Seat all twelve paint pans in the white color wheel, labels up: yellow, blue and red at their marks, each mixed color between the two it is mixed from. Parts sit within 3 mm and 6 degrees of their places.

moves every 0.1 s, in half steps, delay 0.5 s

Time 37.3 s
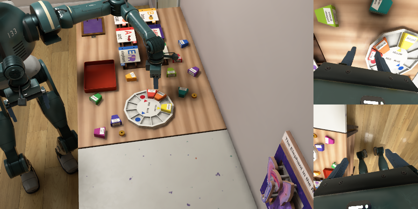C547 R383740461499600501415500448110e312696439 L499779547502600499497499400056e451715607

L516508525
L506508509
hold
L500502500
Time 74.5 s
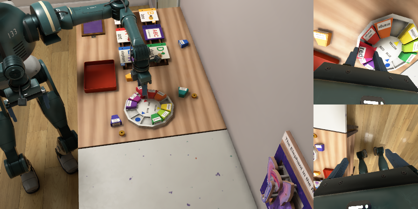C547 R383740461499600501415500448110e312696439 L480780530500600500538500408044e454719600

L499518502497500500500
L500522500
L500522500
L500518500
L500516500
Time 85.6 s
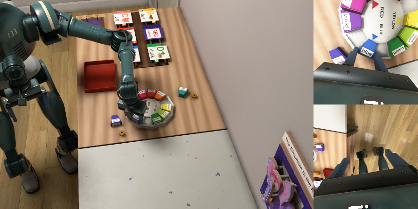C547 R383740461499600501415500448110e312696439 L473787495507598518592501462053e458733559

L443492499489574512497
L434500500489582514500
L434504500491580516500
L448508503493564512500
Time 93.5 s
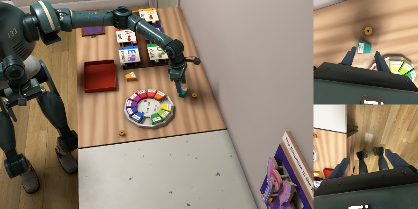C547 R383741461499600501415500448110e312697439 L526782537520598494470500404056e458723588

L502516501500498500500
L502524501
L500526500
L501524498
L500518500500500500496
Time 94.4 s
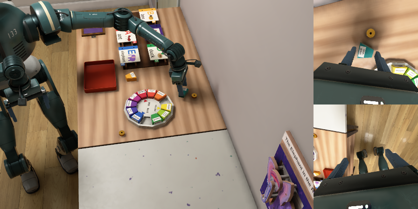C547 R383740461499600501415500448110e312696439 L527787537520598494472500404056e458725587

hold
L500500500500500500496
hold
hold
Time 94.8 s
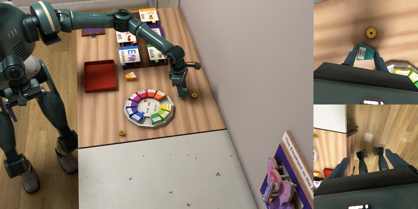C547 R383740461499600501415500448110e312696439 L527789537520598494472500404048e458726587

L500490500
L500476500
L498452496500492500500
L492438491500482500500
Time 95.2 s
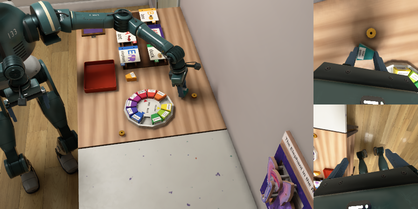C547 R383740461499600501415500448110e312696439 L527790537520598494472500404044e458726587

L482448481500458500500
L473468472500434500500
L467486465501416498500
L462494461501408498500
L459498461501406498500
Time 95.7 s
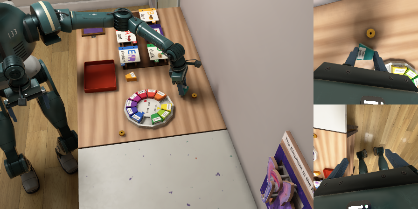C547 R383740461499600501415500448110e312696439 L527783536520598495476500403044e458723588

L459500461500404500500
L457500460500404500500
L456500459501404498500
L456500459501404498500
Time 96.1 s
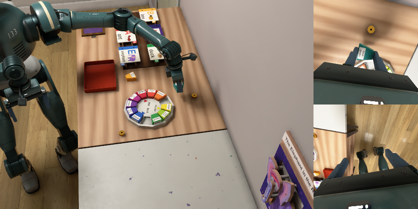C547 R383740461499600501415500448110e312696439 L520776530520598506527500404044e459724582

L456500456501406498500
L456500456501406498500
L456498456501404498500
L457498454501404498500
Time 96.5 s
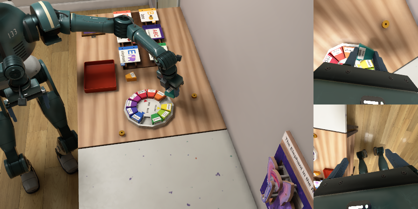C547 R383740461499600501415500448110e312696439 L511776522511598517583500444044e460726571

L458500453500406497500
L457502454501406498500
L457500454501404498500
L460500454501406498500
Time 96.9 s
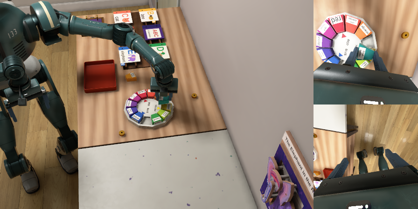C547 R383740461499600501415500448110e312696439 L502777512497598521599500512044e459728561

L463502457500414500500
L473504467500436500500
L483506479500460500500
L493510490500480500500
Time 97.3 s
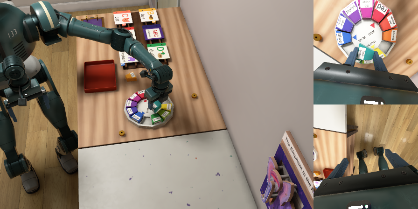C547 R383740461499600501415500448110e312696439 L492776502484598514567500574044e458731556

L498512499500492500500
L500510500
L500508500
L500506500
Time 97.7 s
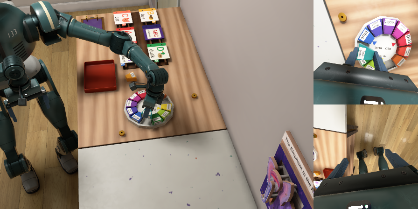C547 R383740461499600501415500448110e312696439 L485777494479598504519500598044e458733556

hold
hold
L500500500
hold
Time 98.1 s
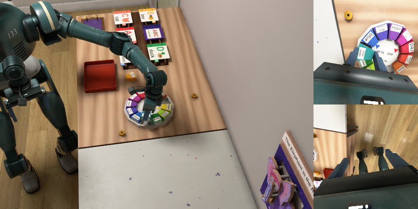C547 R383740461499600501415500448110e312696439 L485779494479598502512500599044e457734556

hold
L499506502498500496500
L499512502496500495500
L500516503
L500520500498500499500
L499522502
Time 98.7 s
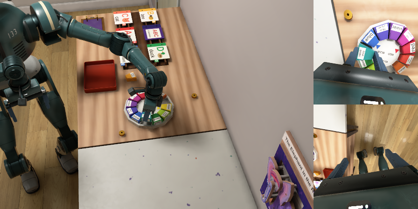C547 R383740461499600501415500448110e312696439 L485780494479598503513500599044e457735556

L500520500
L500514500
L500512500
hold
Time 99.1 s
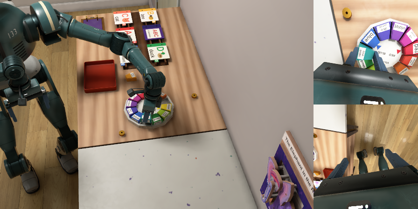C547 R383740461499600501415500448110e312696439 L485784494481598501513502599044e457736558

hold
hold
L500498500500500500512
hold
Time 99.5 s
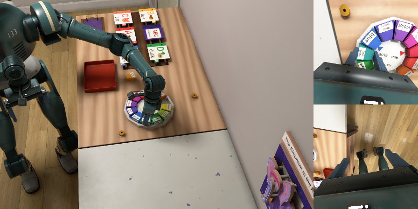C547 R383740461499600501415500448110e312696439 L485787494481598501513502599044e457737559

L499490502
L498482506500502500500
L493470530500512497500
L485462556498524496500
L477470590499538494500
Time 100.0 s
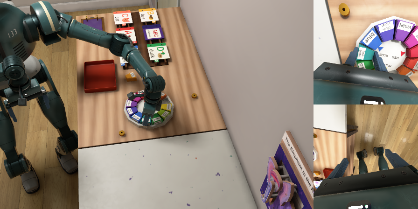C547 R383740461499600501415500448110e312696439 L485787494481598501513502599050e457737558

L470486615498550493500
L465496629498556493500
L463498631496556492500
L463500631495556494500
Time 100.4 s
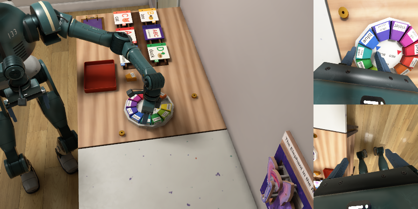C547 R383741461499600501415500448110e312697439 L483782498483599502519502598056e458735566

L463500631494556495500
L463502628494556495500
L465506622494554495500e424380580
L470508598494544498500e432414556
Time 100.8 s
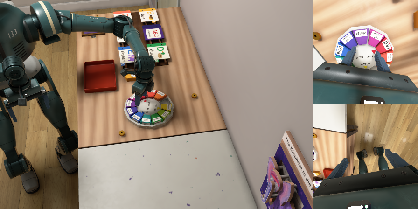C547 R383740461499600501415500448110e312697439 L477780523491599505553501585056e456725595

L479510570494532498500e448450538
L491510538498518499500e474476518
L496508515500506500500
hold
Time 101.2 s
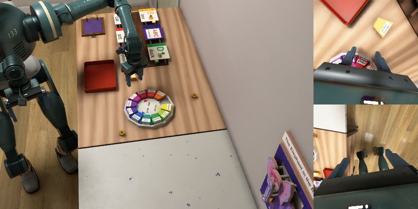C547 R383740461499600501415500448110e312696439 L469780551498600503583500556056e442699617

L500502500
hold
hold
hold
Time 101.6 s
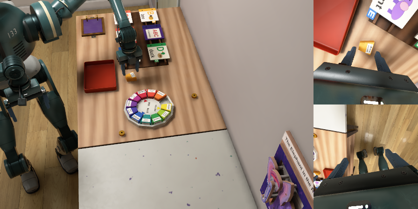C547 R383740461499600501415500448110e312696439 L465782563500600500593500538056e435692622

L500506500
L500514500
L500522497
L500526497
L500524500
